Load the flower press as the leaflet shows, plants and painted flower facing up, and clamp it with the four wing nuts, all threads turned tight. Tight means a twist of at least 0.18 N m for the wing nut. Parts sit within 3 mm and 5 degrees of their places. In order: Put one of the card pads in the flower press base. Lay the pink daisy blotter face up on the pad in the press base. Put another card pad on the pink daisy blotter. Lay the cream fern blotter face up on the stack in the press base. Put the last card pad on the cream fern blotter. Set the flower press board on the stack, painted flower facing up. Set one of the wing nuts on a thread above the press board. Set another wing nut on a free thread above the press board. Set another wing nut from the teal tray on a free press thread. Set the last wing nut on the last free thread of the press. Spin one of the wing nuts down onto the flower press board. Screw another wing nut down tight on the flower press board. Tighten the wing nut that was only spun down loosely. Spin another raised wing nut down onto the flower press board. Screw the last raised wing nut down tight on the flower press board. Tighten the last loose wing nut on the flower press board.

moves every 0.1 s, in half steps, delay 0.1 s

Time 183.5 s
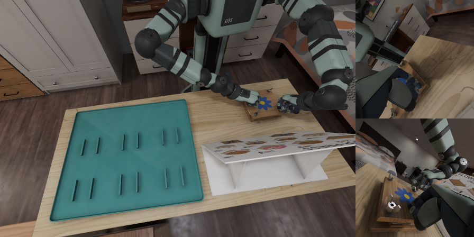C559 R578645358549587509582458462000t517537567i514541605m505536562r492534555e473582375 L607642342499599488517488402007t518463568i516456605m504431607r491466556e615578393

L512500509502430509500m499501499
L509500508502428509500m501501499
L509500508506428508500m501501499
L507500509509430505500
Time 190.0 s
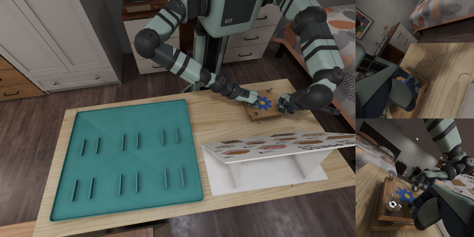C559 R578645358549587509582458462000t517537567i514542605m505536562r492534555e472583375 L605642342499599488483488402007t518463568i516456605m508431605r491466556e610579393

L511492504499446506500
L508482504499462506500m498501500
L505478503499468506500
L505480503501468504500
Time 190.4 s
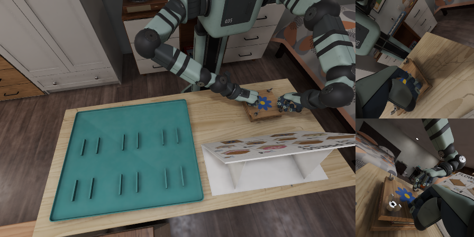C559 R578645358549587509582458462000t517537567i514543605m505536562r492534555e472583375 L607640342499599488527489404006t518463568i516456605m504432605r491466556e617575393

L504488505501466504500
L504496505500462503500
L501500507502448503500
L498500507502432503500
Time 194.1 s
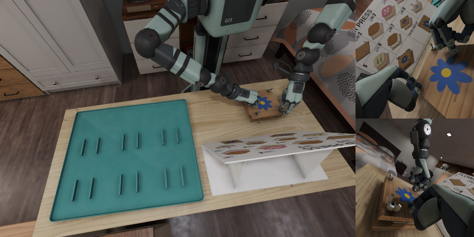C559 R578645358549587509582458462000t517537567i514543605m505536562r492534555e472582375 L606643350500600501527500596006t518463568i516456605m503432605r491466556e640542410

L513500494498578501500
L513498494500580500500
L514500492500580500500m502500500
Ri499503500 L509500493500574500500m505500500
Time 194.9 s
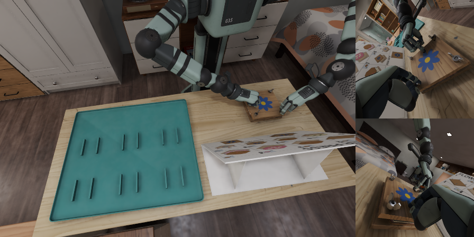C559 R578645358549587509582458462000t517537567i514544606m505536562r492534555e472583375 L610643347499600500591500542010t518463568i519447607m496433605r491466556e647551409

hold
L500500503500498500500
Ri499502500 L497500505500470500500m505499500
L492502509499438498500
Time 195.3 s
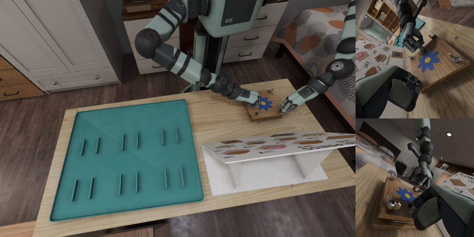C559 R578645358549587509582458462000t517537567i514544606m505536562r492534555e472583375 L609643348499600501588500547010t518463568i518448607m496433604r491466556e647551409

L492500509499424498500m505499501
L492500509500422500500m505500501
Ri499501500 L492500506500420500500m505501501e480482498
L491498505500424500500m505503501
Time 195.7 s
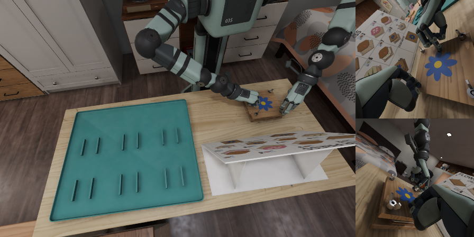C559 R578645358549587509582458462000t517537567i514544606m505536562r492534555e472583375 L607643349500600500555500584008t518463568i516454605m500431605r491466556e647545412

L491490502499442498500m505504501
L494482499499460498500m504505500
Ri500501500 L496478501500466500500m502504499
L497478502500472500500m499501498
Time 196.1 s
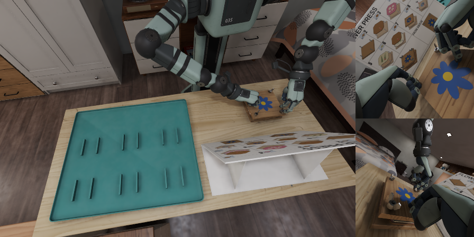C559 R578645358549587509582458462000t517537567i514544606m505536562r492534555e473583375 L606640349500600500509501600005t518463568i516456605m507435606r491466556e639541411

Ri500500499 L497482515500492500500m497498499
L498486532500516500500m497496500
L498494555500538500500
L497500577500554500500
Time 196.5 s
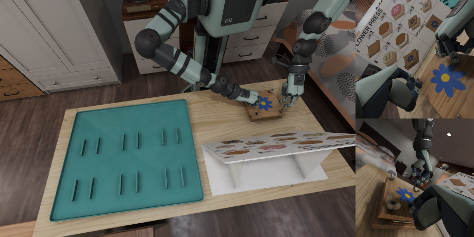C559 R578645358549587509582458462000t517537567i514544606m505536562r492534555e473583375 L605637355500600500510501599006t518463568i516456605m504433605r491466556e638537413

L494502583500560500500
L495502581500560500500e569512545
Ri500500499 L495504565501548502500
L497506545501532502500
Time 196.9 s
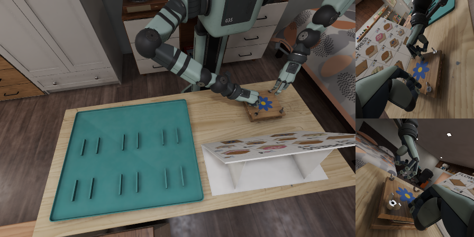C559 R578645358549587509582458462000t517537567i514543605m505536562r492534555e473583375 L604637372500600499551501586006t518463568i516456605m504432605r491466556e652537423

L499504524500516500500
L499500508500506500500
L500500500
hold
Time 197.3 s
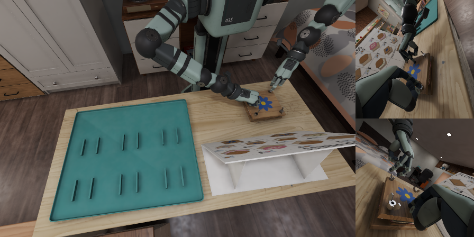C559 R579645358549587509582458462000t517537567i514543605m505536562r492534555e473583375 L603638377499600499560501580006t518463568i516456605m504432605r491466556e656538426

hold
hold
Ri500499499 L505508496500504500500
L508518494500510500500
L506520498
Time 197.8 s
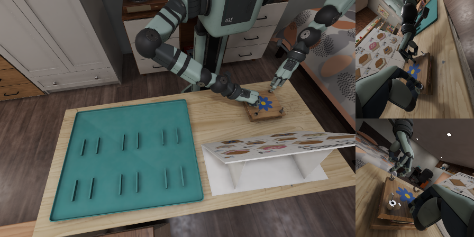C559 R578645358549587509582458462000t517537567i514543605m505536562r492534555e473583375 L604639376499600500561501579006t518463568i516456605m504432605r491466556e657539426

L502518499500508500500
L503510498500534500500
L506504495500562500500
L508500491500576500500
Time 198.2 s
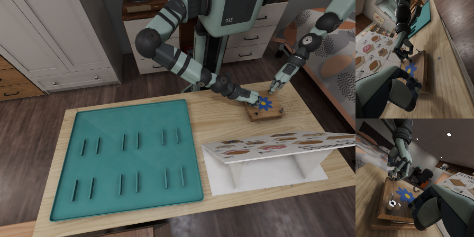C559 R579645358549587509582458462000t517537567i514543605m505536562r492534555e473583375 L605643375500600500572500569006t518463568i516456605m504432605r491466556e658542424

L505500491500578500500
L504500489500578500500
L503500488500578500500
Ri500500499 L503500488500578500500
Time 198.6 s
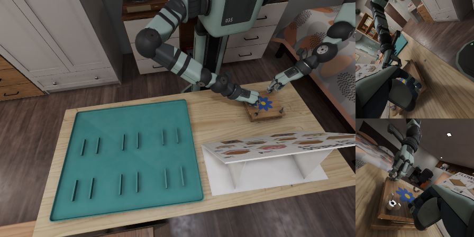C559 R579645358549587508582458462000t517537567i514543605m505536562r492534555e473583375 L606643374500600500597500525006t518463568i516456605m504432605r491466556e655545419

L501500489500572500500
L499500493500544500500
hold
L500500500499502498500
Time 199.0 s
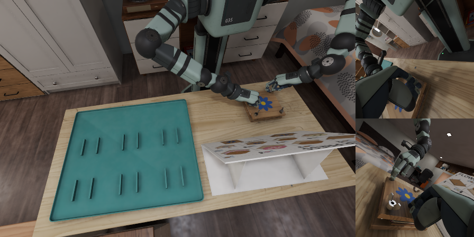C559 R579645358549587509582458462000t517537567i514543605m505536562r492534555e473582375 L606643371499600501595501469006t518463568i516456605m504432605r491466556e645546410

hold
L499500498500504500500
L499500496500524500500
L497500492500548500500
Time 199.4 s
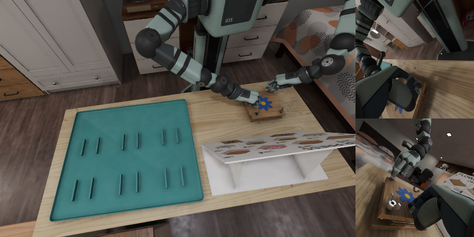C559 R579645358549587509582458462000t517537567i514543605m505536562r492534555e473583375 L606643371500600500594500466006t518463568i516456605m504432605r491466556e644546410

L495500491500558500500
L494500492500560500500
L495500494500560500500
L493500495500556500500
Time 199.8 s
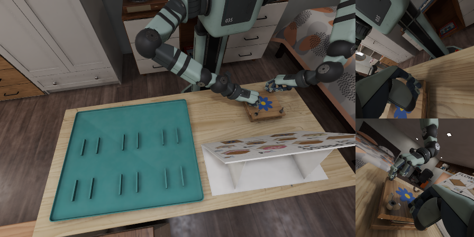C559 R579645358549587509582458462000t517537567i514543605m505536562r492534555e473582375 L606643370500600500573500432006t518463568i516455605m504432605r491466556e633548403

L495500497500536500500
hold
hold
hold
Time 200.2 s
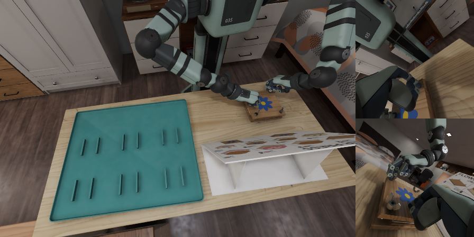C559 R578645358549587509582458462000t517537567i514543605m505536562r492534555e473582375 L605643369500600500552500415006t518463568i516456605m504432605r491466556e624550400

L496500498498524501500
L495500497498550501500
L492500496500560500500
L490500497500560500500
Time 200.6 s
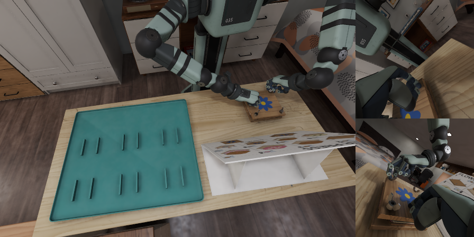C559 R579645358549587509582458462000t517537567i514543605m505536562r492534555e473582375 L604643368499600500535500406006t518463568i516456605m503432605r491466556e619550399

L492500499499560498500
L493500501499556498500
L496500501500534500500
hold
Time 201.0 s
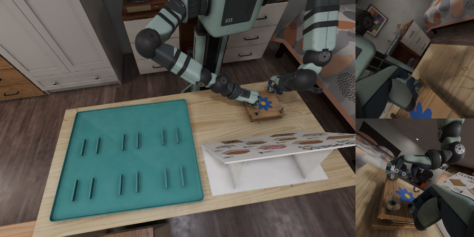C559 R578645358549587509582458462000t517537567i514543605m505536562r492534555e473582375 L602643368500600500491500400006t518463568i516456605m503432605r491466556e602551399

hold
L507500502500464500500
L510498503500434500500
Ri500498499 L511490504500440500500
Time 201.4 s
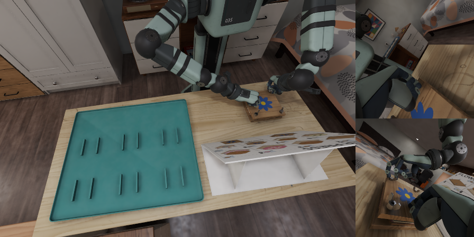C559 R578645358549587509582458462000t517537567i514544606m505536562r492534555e473583375 L602643368500600500497500400006t518463568i516456605m504432605r491466556e605551399

L508482504500458500500
L505478503500468500500
L504480502500468500500
L502488503500466500500
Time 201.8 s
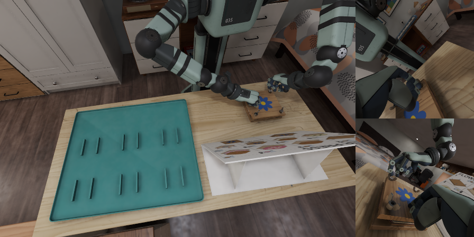C559 R578645358549587509582458462000t517537567i514542605m505536562r492534555e473582375 L604639368500600500533500406006t518463568i516456605m504432605r491466556e618548400

L501496504500460500500
L499500506500446500500
L498500507500432500500
Ri499500499 L498500507501424502500
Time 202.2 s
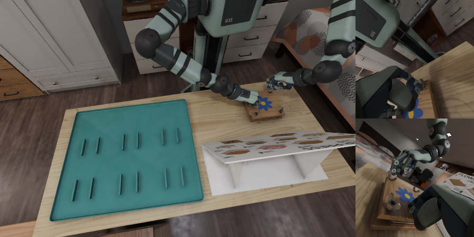C559 R578645358549587509582458462000t517537567i514542605m505536562r492534555e473582375 L604638369500600500562500422006t518463568i516456605m504432605r491466556e628546403

L498500507501420502500e577492539
L497498510500420500500
L497498510500420500500
L498500507500418500500
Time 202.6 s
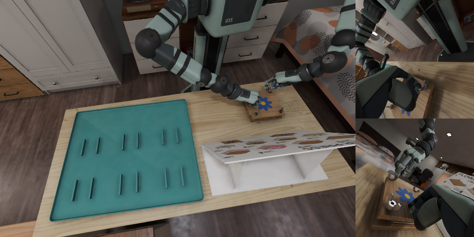C559 R578645358549587509582458462000t517537567i514542605m505536562r492534555e473582375 L603638370500600500596500471006t518463568i516456605m504432605r491466556e643543411

L497500505500418500500
L495500507500418500500
Ri499501500 L496500508499418498500
L498500507499418498500e513490523
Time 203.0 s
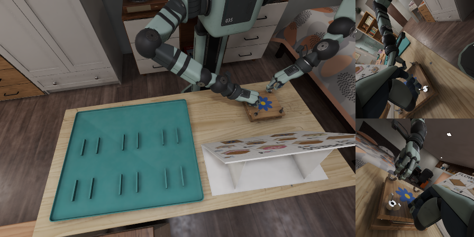C559 R578645358549587509582458462000t517537567i514542605m505536562r492534555e473582375 L602638372500600501594500534006t518463568i516456605m504432605r491466556e653540420

L497500505500418500500
L497500505500418500500
L497500505499418498500
L497500505499422498500e429470472
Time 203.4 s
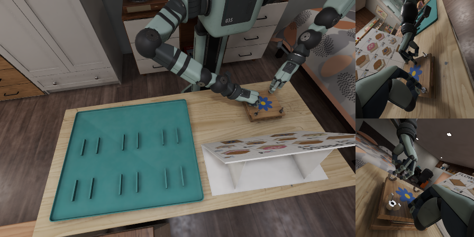C559 R579645358549587509582458462000t517537567i514542605m505536562r492534555e473583375 L602638374500600501556499583006t518463568i516456605m504432605r491466556e652537423

L495500507500428500500
L497500505500428500500
L498500507500428500500e374478469
L497500505498436501500
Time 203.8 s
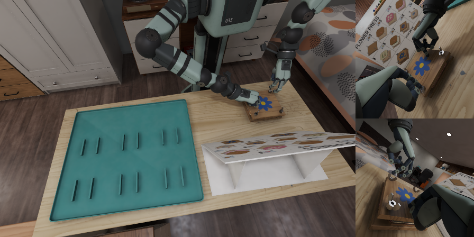C559 R578645358549587509582458462000t517537567i514542605m505536562r492534555e473583375 L601638375500600501502499600006t518463568i516456605m504432605r491466556e631530416

L498500504498450501500
L500500503500468500500
L501500502500486500500
hold
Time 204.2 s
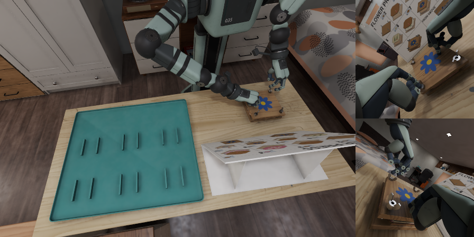C559 R578645358549587509582458462000t517537567i514543605m505536562r492534555e473583375 L600638376500600500467500594006t518463568i516456605m504432605r491466556e613528414

hold
hold
L501508504500504500500
L501516504500506500500
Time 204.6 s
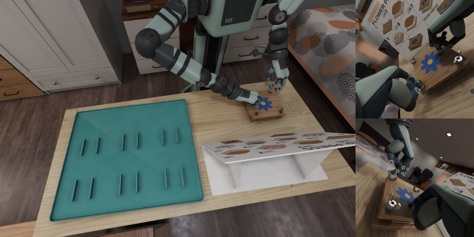C559 R578645358549587509582458462000t517537567i514543605m505536562r492534555e473582375 L600639375500600500464500593006t518463568i516456605m504432605r491466556e612528414

L502520503
L501518502500506500500
L504510502500532500500
L510504503500558500500e592498514
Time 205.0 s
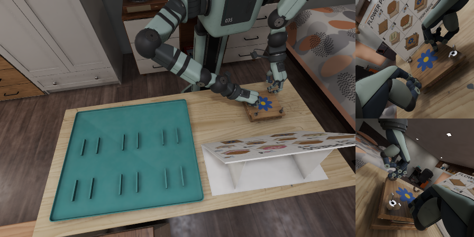C559 R578645358549587509582458462000t517537567i514543605m505536562r492534555e473582375 L600643376500600500472500596006t518463568i516456605m504432605r491466556e612531411

R500516503 L514500504501568502500e594494528
L512498503501570502500e578494531
L512498499498572501500e581506528
L513498497498574501500e589520526
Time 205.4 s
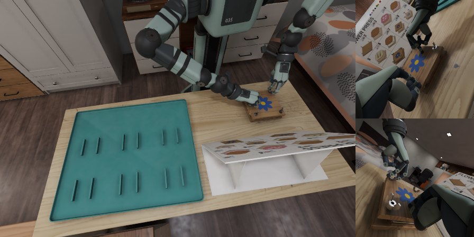C559 R578645358549587509582458462000t517537567i514543605m505536562r492534555e473582375 L602643376500600501522499597006t518463568i516456605m504432605r491466556e630530415

L515498496498578501500
L512498496498580501500
L509498495500562500500
L505498496501530502500
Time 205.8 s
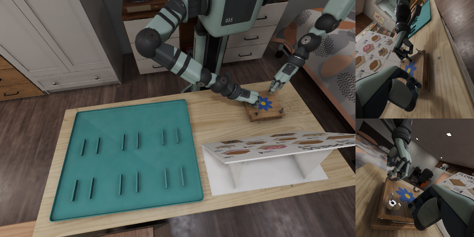C559 R578645358549587508582458462000t517537567i514543605m505536562r492534555e473582375 L605643376500600499572500570007t518463568i516455605m503432605r491466556e646535420

hold
L500498500500500500500
hold
hold
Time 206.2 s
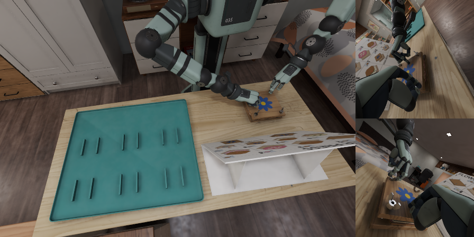C559 R578645358549587509582458462000t517537567i514543605m505536562r492534555e473582375 L605643375500600500576500565006t518463568i516456605m503432605r491466556e648536420

L503500498500526500500
Ri500500499 L505500496500552500500m499500500
L505500493500562500500
L505500493500562500500
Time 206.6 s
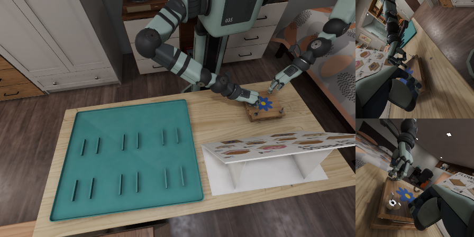C559 R578645358549587508582458462000t517537567i514543605m505536562r492534555e473582375 L606643374500600500590500543006t518463568i516456605m503432605r491466556e648537419

L504500492500562500500m501500500
L502500493500558500500m502500500
L502500496500534500500m503500500
hold
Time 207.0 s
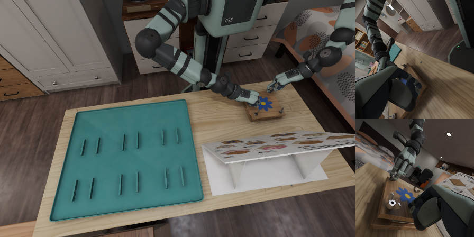C559 R578645358549587509582458462000t517537567i514543605m505536562r492534555e473582375 L606643373500600500600500501006t518463568i516456605m503432605r491466556e644540413

L501500502500502500500
hold
Lm499500500
L498500501500504500500m498500500
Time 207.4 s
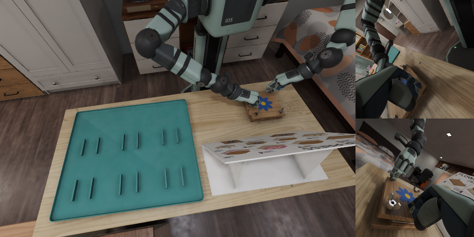C559 R578645358549587509582458462000t517537567i514543605m505536562r492534555e473582375 L606643372500600500600500498006t518463568i516456605m505432605r491466556e643541413

L499500498500526500500m497501500
L499500493500552500500m497501500
L498500491500562500500
L498500491500562500500m501499500
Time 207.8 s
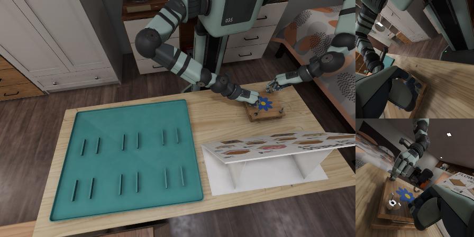C559 R578645358549587508582458462000t517537567i514543605m505536562r492534555e473582375 L606643372500600500596500472006t518463568i516456605m501433605r491466556e640543409

L498500491500564500500m504498500
L497500492500560500500m505498500
L496500495500536500500m505498500
Lm504499500
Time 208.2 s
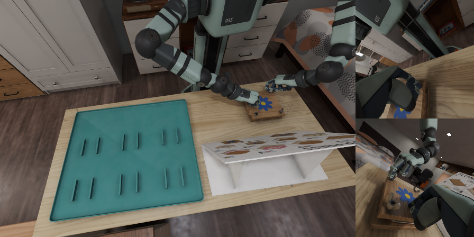C559 R578645358549587509582458462000t517537567i514543605m505536562r492534555e473582375 L605643370500600500575500433006t518463568i516456604m504432605r491466556e630548403

Lm502499500
Lm499500500
Lm495501500
L501498502500504500500
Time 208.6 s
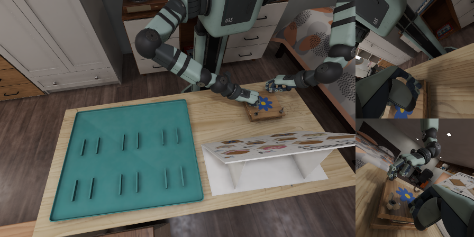C559 R578645358549587509582458462000t517537567i514543605m505536562r492534555e473582375 L605643370500600500574500432006t518463568i516456604m506432605r491466556e629548402

L499500498500528500500m495501500
L496500495500552500500m499500500
L493500495500562500500m501500500
L492500496500562500500m502500500
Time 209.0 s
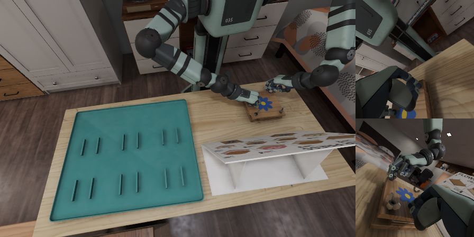C559 R578645358549587509582458462000t517537567i514543605m505536562r492534555e473582375 L605643369500600500553500415006t518463568i516456605m501432605r491466556e624550400

L490500497500562500500m504500500
L493500498500558500500m505500500
L494500499500536500500m505500500
L498500501500512500500m503499500
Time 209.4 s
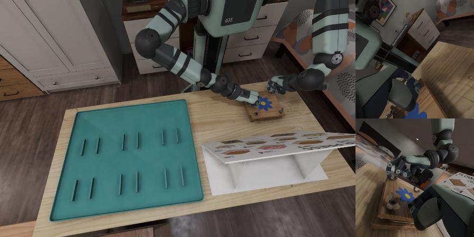C559 R578645358549587509582458462000t517537567i514543605m505536562r492534555e473582375 L603643368500600500512500401006t518463568i516457604m505432605r491466556e611553398

Ri500499499 L503500500500502500500m500499500
Lm496499500
Ri500499499 L504500502500494500500m495500500
L505500503500468500500m495501500
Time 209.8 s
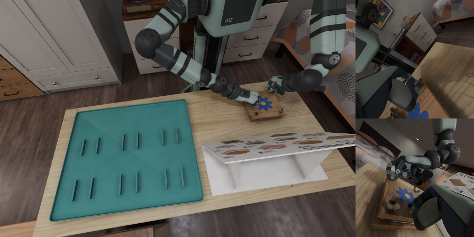C559 R578645358549587509582458462000t517537567i514543605m505536562r492534555e473582375 L603643368500600500509500400006t518463568i516457604m505432605r491466556e609553398

L508498504500444500500m498501500
L509490505500448500500m501501500
Ri500499499 L507482505500462500500m502500500
L504476505500466500500
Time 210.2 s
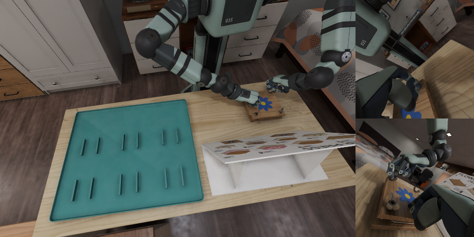C559 R579645358549587509582458462000t517537567i514542605m505536562r492534555e473582375 L604641369500600500543500410006t518463568i516456604m502432605r491466556e618551399

L504478505500468500500
L502488503500466500500
L500496503500460500500
L498500504500446500500
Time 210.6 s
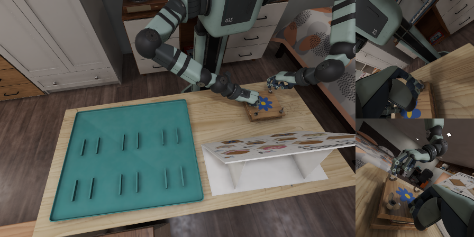C559 R578645358549587509582458462000t517537567i514543605m505536562r492534555e473583375 L605638369500600500565500424006t518463568i516456604m503432605r491466556e625547402

L497500505498432501500e556482529
L496498508498424501500
L496498508500420500500
L495500507500420500500
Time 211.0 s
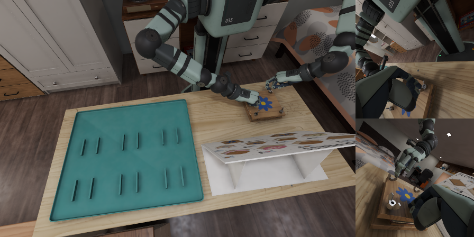C559 R579645358549587509582458462000t517537567i514543605m505536562r492534555e473583375 L604638370500600500595500468006t518463568i516456604m503432605r491466556e636542408

L497500505500420500500
L497498505500418500500
L495498507500418500500
Ri500500499 L495500507500418500500
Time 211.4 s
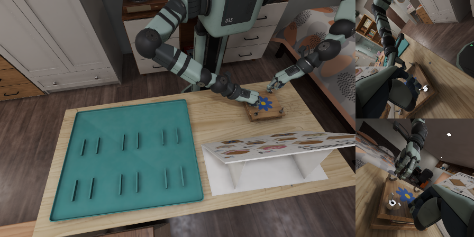C559 R579645358549587509582458462000t517537567i514543605m505536562r492534555e473583375 L603638372500600500595500530006t518463568i516456604m503432605r491466556e644537417

L495500507500418500500
L495500507499418498500
L497500505499418498500e464478500
L495500504500420500500
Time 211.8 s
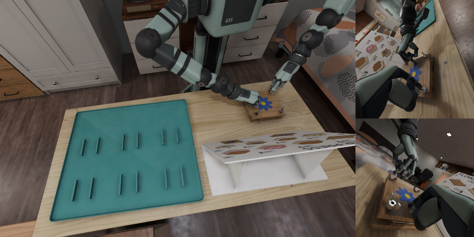C559 R579645358549587509582458462000t517537567i514543605m505536562r492534555e473583375 L602638373500600500559500581006t518463568i516456604m503432605r491466556e643532421

L494500505500422500500
L495498507500424500500e394476479
L497500505500424500500e388486481
L495500504500424500500e382496483
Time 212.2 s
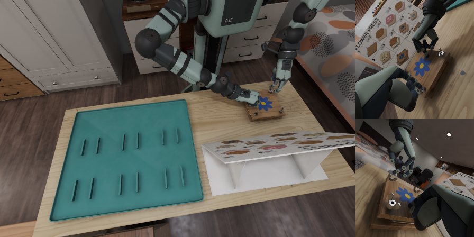C559 R578645358549587509582458462000t517537567i514543605m505536562r492534555e473583375 L601638374500600501512500599006t518463568i516456604m503432605r491466556e626526418

L495500507500424500500e392506489
L498500504499434498500e434514488
L500500503499450498500e470518485
L500500503500470500500
